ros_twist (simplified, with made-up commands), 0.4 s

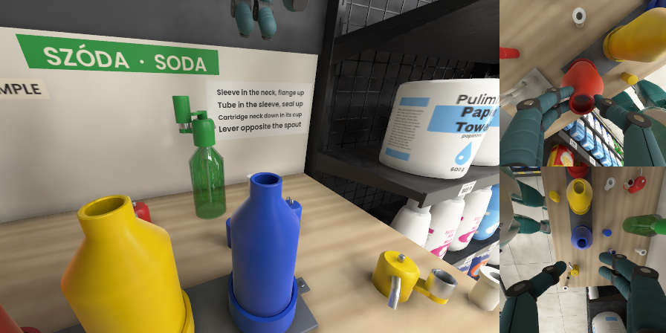R 377 -21 365, 2 1 -100, 94 34 2, 47, tips 0 -33 145, 12 32 146, -12 31 147. L 278 261 217, -1 0 -100, -34 -94 0, 26, tips 0 22 145, 12 -21 146, -12 -21 147. Base. Camera 201 -1 298, 93 -1 -37, -1 -100 0

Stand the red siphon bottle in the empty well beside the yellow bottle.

right_twist: {linear: {x: 0.000, y: 0.000, z: 0.000}, angular: {x: 0.00, y: 0.00, z: 0.00}}
right_gripper: {position: 0.048}
right_thumb: {thumb_x: 0.000, thumb_y: 0.000, thumb_z: 0.000}
right_index: {index_x: 0.000, index_y: 0.000, index_z: 0.000}
right_middle: {middle_x: 0.000, middle_y: 0.000, middle_z: 0.000}
left_twist: {linear: {x: 0.001, y: 0.001, z: -0.022}, angular: {x: 0.00, y: 0.00, z: 0.00}}
left_gripper: {position: 0.011}
left_thumb: {thumb_x: 0.000, thumb_y: 0.000, thumb_z: 0.000}
left_index: {index_x: 0.000, index_y: 0.000, index_z: 0.000}
left_middle: {middle_x: 0.000, middle_y: 0.000, middle_z: 0.000}
cmd_vel: {linear: {x: 0.000, y: 0.000}, angular: {z: 0.000}}
